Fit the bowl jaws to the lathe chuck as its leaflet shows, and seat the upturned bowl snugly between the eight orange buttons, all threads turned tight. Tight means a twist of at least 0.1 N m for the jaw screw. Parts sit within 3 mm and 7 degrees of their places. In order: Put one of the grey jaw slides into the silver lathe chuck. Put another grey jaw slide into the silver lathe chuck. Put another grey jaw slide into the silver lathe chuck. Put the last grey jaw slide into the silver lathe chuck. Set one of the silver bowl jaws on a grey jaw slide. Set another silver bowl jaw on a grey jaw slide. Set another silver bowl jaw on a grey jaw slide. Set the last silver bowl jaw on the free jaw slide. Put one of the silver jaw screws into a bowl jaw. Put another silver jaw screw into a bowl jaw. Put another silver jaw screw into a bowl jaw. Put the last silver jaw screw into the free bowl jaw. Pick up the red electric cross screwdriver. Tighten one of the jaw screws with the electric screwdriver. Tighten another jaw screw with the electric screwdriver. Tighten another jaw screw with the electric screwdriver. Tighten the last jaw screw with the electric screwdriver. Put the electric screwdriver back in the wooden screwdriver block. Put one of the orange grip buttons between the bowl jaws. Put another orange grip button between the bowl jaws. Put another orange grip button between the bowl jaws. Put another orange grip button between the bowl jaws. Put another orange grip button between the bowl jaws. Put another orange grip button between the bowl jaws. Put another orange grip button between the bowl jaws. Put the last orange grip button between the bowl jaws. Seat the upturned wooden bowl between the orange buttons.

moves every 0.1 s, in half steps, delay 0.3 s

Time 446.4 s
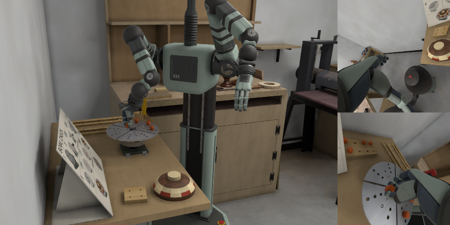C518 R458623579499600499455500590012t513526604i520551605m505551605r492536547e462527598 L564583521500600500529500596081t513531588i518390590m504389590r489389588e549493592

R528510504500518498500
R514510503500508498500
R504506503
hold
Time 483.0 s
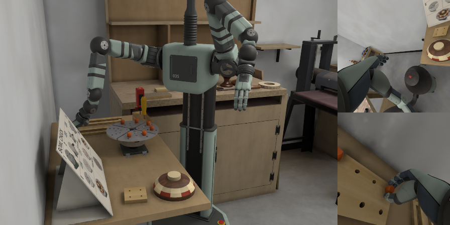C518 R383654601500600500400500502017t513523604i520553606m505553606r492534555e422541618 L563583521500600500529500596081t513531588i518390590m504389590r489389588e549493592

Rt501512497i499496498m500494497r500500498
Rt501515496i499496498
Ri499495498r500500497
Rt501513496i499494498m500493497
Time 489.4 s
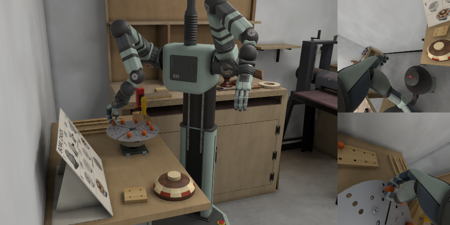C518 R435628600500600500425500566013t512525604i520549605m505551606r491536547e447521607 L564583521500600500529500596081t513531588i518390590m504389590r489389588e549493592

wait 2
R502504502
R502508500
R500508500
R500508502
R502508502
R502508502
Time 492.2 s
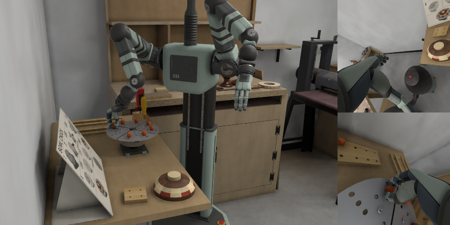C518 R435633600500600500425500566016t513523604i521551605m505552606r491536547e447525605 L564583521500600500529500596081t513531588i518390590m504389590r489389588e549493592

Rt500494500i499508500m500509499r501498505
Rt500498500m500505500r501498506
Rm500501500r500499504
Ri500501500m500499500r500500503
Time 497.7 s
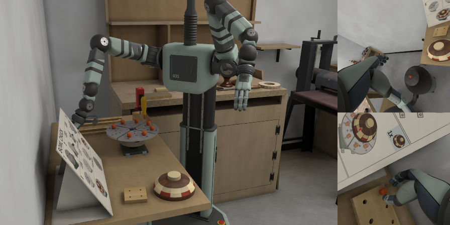C518 R391647569500600500421500438033t512516604i520562606m505562605r492534556e421538620 L564583521500600500529500596081t513531588i518390590m504389590r489389588e549493592

R504518501
R502508502
hold
hold
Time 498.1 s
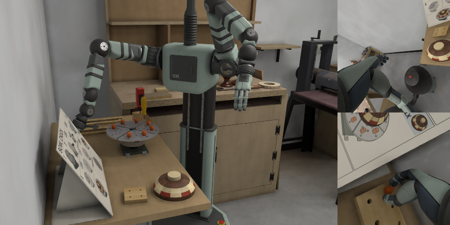C518 R391653569500600500421500438033t512516604i520562606m505562605r492534556e421543618 L563583521500600500529500596081t513531588i518390590m504389590r489389588e549493592

Rt500502500i500497500m500498500
Rt500505500i500494500m500495500
Rm500495500
Rt500504500i500494500m500495500
Rt500504500i500494500m500495500
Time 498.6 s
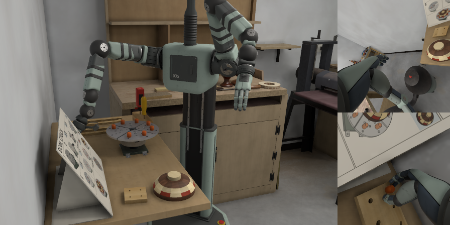C518 R391654569500600500421500438033t512516604i520562606m505562605r492534556e421544618 L564583521500600500529500596081t513531588i518390590m504389590r489389588e549493592

Rt500504500i500494500m500495500
Rt500504500i500494500m500495500
Rt500504500i500494500m500495500
Rt501500500i500498500m500499500
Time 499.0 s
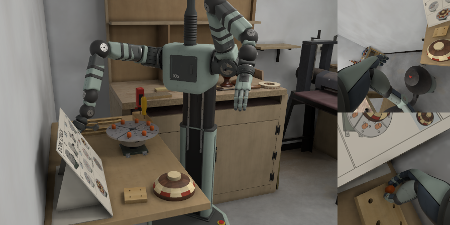C518 R391654569500600500421500438019t512522604i520553606m505555605r492534556e421544618 L564583521500600500529500596081t513531588i518390590m504389590r489389588e549493592

Rt501507498i499496498m500497498r500500499
Rt501514496i498493497m500494497r500500497
Rt502519493i498491496m500492496
Rt502518494
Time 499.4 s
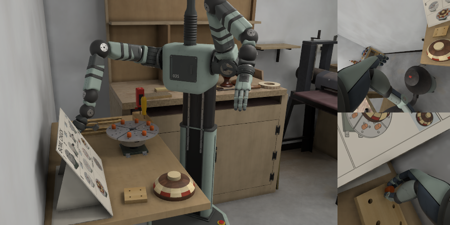C518 R391654569500600500421500438015t512523605i521550606m505552606r492534556e421544618 L564583521500600500529500596081t513531588i518390590m504389590r489389588e549493592

Rt502518494i498490496m499491496r500500498
Rr500500498
Rr500500498
Rr500500498
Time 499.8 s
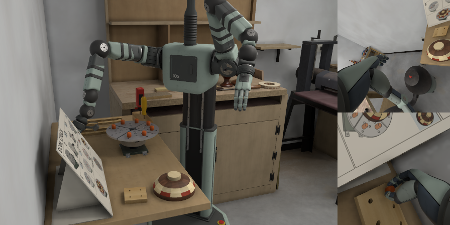C518 R391654569500600500421500438012t513526604i520550605m505552605r492534553e421544618 L564583521500600500529500596081t513531588i518390590m504389590r489389588e549493592

R502496502
R502484502r500500498
R502470502
R502446502
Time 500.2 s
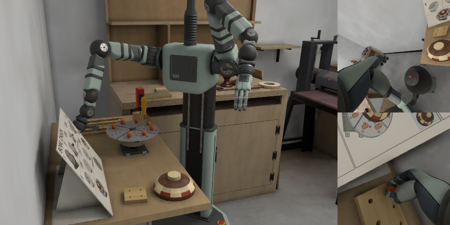C518 R391654569500600500421500438012t513526604i520549605m504551605r492534550e421544618 L564583521500600500529500596081t513531588i518390590m504389590r489389588e549493592

R500422500r500501499
R502398500
R502382502
R501376504
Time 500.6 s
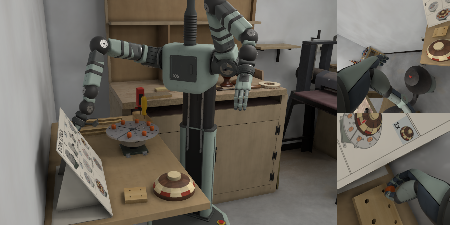C518 R391645569500600500421500438012t512526604i520549605m504551605r492534549e422535621 L563583521500600500529500596081t513531588i518390590m504389590r489389588e549493592

R502374502r500501499
R504380503500502502500
R507390504
R521416506502508500500e529458526
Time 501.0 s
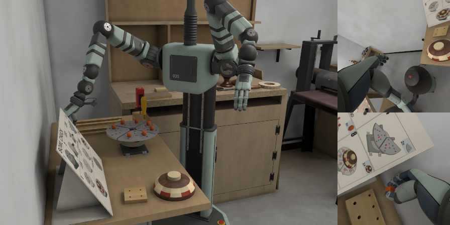C518 R391619569500600500421500438012t512526604i520549605m504551605r492535548e427516631 L564583521500600500529500596081t513531588i518390590m504389590r489389588e549493592

R536450512502514500500e529470510
R554488517500522500500
R569518520500528500500
R579540522500532500500
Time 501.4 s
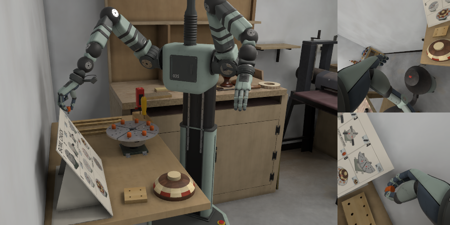C518 R394598570500600500418500442012t512526604i520549605m504551605r492536547e434506638 L564583521500600500529500596081t513531588i518390590m504389590r489389588e549493592

R583552523500534500500
R585556526500534500500
R585556526500534500500
R585554526500534500500
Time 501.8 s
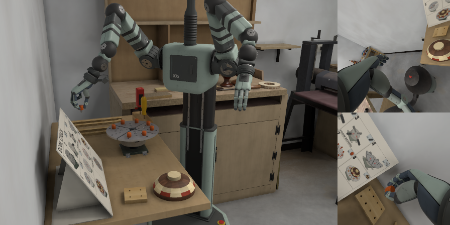C518 R407602574500600500409500458012t512526604i520549605m504551605r492536547e440504632 L564583521500600500529500596081t513531588i518390590m504389590r489389588e549493592

R583552525500532500500
R571550523500528500500
R555544520500524500500
R536532514500516500500
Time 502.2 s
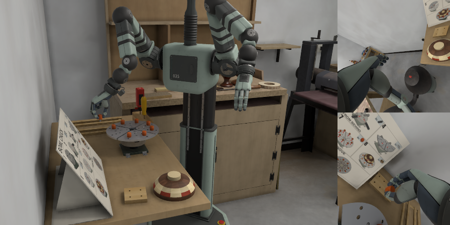C518 R426614579500600500401500483012t512526604i520549605m504551605r492536547e450509616 L564583521500600500529500596081t513531588i518390590m504389590r489389588e549493592

R521522508498510498500t501517494
R509514506
R504508503
hold
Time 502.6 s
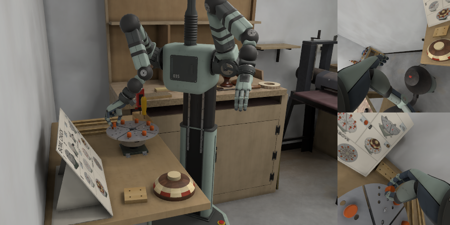C518 R439624582499600500400499501012t512526604i520549605m504551605r492536547e459516606 L564583521500600500529500596081t513531588i518390590m504389590r489389588e549493592

hold
hold
hold
hold
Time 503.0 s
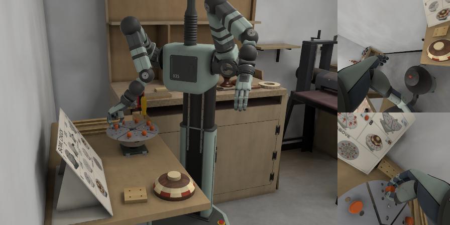C518 R440626583500600500400500503012t512526604i520549605m504551605r492536547e459518604 L564583521500600500529500596081t513531588i518390590m504389590r489389588e549493592

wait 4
R497500504
hold
hold
hold
R500502502
R500504502
R500506502
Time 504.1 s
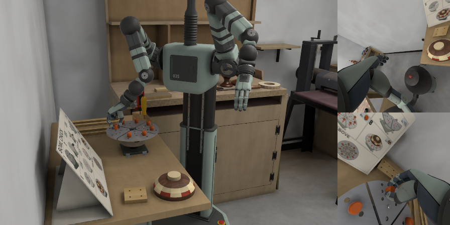C518 R440626583500600500400500503012t512526604i520549605m504551605r492536547e459518605 L564583521500600500529500596081t513531588i518390590m504389590r489389588e549493592

R500508500
R500510500
R500510502
R500508502
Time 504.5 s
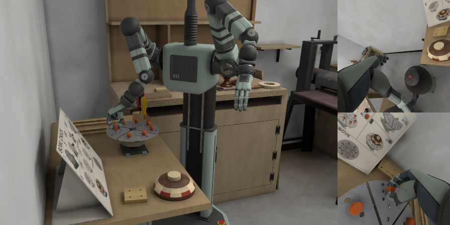C518 R440628583500600500400500503012t512526604i520549605m504551605r492536547e459519604 L564583521500600500529500596081t513531588i518390590m504389590r489389588e549493592

R500508502
R500508502
R502510502
R501510504
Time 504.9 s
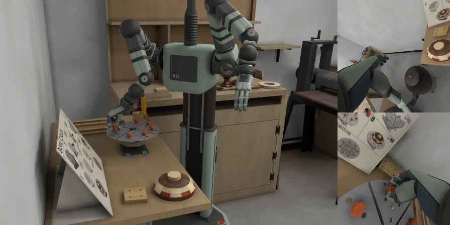C518 R440630582500600500400500503012t512526604i520549605m504551605r492536547e459521602 L564583521500600500529500596081t513531588i518390590m504389590r489389588e549493592

R499508504
R500504502
hold
hold
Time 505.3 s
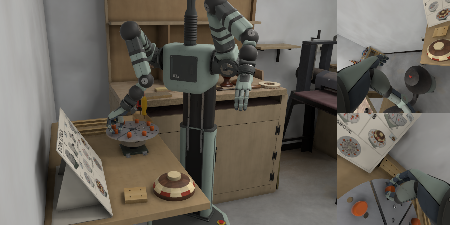C518 R440632583500600500400500503012t512526604i520549605m504551605r492536547e459523601 L564583521500600500529500596081t513531588i518390590m504389590r489389588e549493592

hold
hold
hold
Rt501509498i499495499m500496499
Rt501500500i500499500m500499500
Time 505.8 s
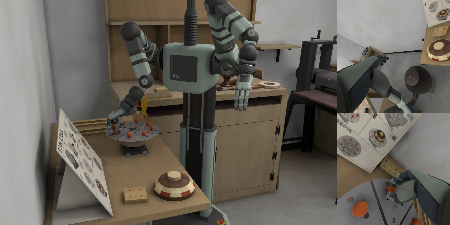C518 R440633582500600500400500503012t512526604i520549605m504551605r492536547e459523601 L564583521500600500529500596081t513531588i518390590m504389590r489389588e549493592

Rt500499500i500501500m500501500
hold
Rt500500499i500501500m500501500
Rt500499500i500501500m500501500
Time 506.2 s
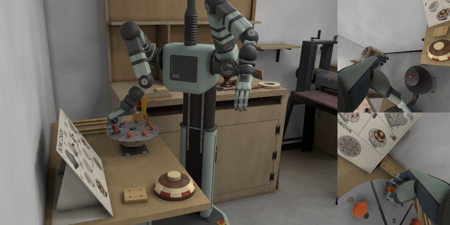C518 R440633582500600500400500503015t512524604i520550606m504552606r492536547e459523601 L564583521500600500529500596081t513531588i518390590m504389590r489389588e549493592

Rt500495500i500505500m500505500
Rt500492500i500511499m500510499r500499504
Ri500509500m501507500r500498505
Rt501497500r500498506
